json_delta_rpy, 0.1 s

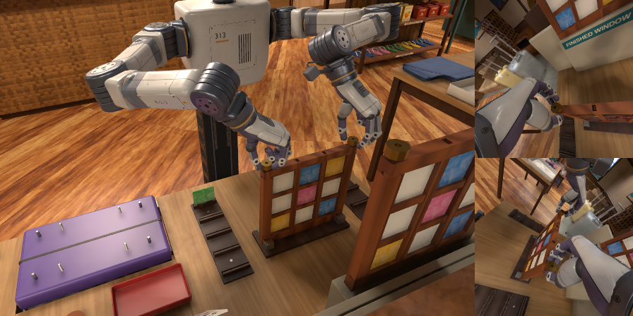R 631 -128 277, -1 0 -100, 14 99 0, 18, tips 15 28 124, 24 62 126, 6 61 126, -10 40 66, -21 39 59. L 630 102 276, 0 -1 -100, -90 -44 1, 29, tips 15 -25 125, 24 -69 126, 6 -69 126, -10 -40 66, -22 -39 59. Base. Camera 1135 -393 719, -74 29 -60, 38 92 -3

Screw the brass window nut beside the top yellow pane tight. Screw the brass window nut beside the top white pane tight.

{"right": {"grip": 0.02, "middle": {"middle_x": -0.2, "middle_y": -1.3, "middle_z": -0.3}, "little": {"little_x": 0.9, "little_y": 0.0, "little_z": -0.1}}, "left": {"position": {"x": -0.1, "y": -0.4, "z": 0.1}, "rotation": {"roll": 0.0, "pitch": 0.2, "yaw": 12.0}, "grip": 0.24, "thumb": {"thumb_x": 0.1, "thumb_y": -5.9, "thumb_z": 0.0}, "index": {"index_x": 0.0, "index_y": 6.0, "index_z": 0.0}, "middle": {"middle_x": 0.0, "middle_y": 6.6, "middle_z": 0.0}}}
